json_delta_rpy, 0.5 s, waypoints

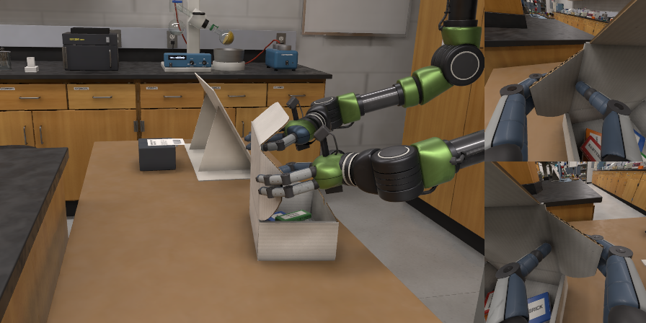R 557 -129 172, 95 21 -24, 22 -98 0, 40, tips 0 -30 145, 12 26 147, -12 29 147. L 558 128 174, 95 -22 -24, -23 -97 0, 32, tips 0 25 145, 12 -23 146, -12 -25 146. Base. Camera 671 963 464, -7 -95 -29, -100 7 3

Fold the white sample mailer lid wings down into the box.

{"right": {"position": {"x": -25.5, "y": 9.8, "z": -0.4}, "rotation": {"roll": -0.1, "pitch": -0.1, "yaw": -12.6}, "grip": 0.00, "thumb": {"thumb_x": 0.0, "thumb_y": 23.2, "thumb_z": -5.4}, "index": {"index_x": 0.0, "index_y": -16.5, "index_z": -4.1}, "middle": {"middle_x": 0.0, "middle_y": -19.2, "middle_z": -4.2}}, "left": {"position": {"x": -26.9, "y": -9.7, "z": -0.4}, "rotation": {"roll": 0.1, "pitch": 0.2, "yaw": 12.4}, "grip": 0.20, "thumb": {"thumb_x": 0.0, "thumb_y": -7.6, "thumb_z": 0.0}, "index": {"index_x": 0.0, "index_y": -0.4, "index_z": 0.0}, "middle": {"middle_x": 0.0, "middle_y": -0.5, "middle_z": 0.0}}, "base": {"forward": 0.1, "left": -0.1, "turn_left": 0.0}}
